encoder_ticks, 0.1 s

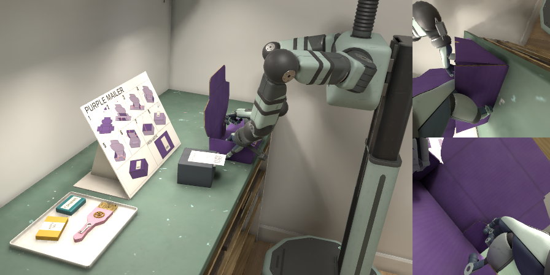R joints 80 13 46 114 -31 94 -78, 454 -9 37, 46 0 -89, 89 1 46, 29, tips 13 10 91, 13 68 91, 5 36 63, -8 34 55. L joints 109 44 9 118 -30 10 -144, 437 190 19, 56 -1 -83, -6 100 -5, 5, tips 15 -31 104, 17 -48 103, 4 -49 105, -11 -51 103. Torso joints 742. Base. Camera 224 1548 699, 19 -89 -41, -97 -24 7
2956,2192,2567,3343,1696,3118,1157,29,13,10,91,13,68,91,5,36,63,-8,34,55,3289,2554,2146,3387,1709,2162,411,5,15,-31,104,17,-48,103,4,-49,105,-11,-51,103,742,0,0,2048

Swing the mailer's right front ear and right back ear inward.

2951,2196,2575,3340,1697,3112,1148,30,13,10,91,13,68,91,5,37,63,-8,34,56,3250,2557,2155,3364,1686,2164,383,0,15,-50,96,17,-43,102,4,-43,102,-10,-48,101,741,0,0,2048
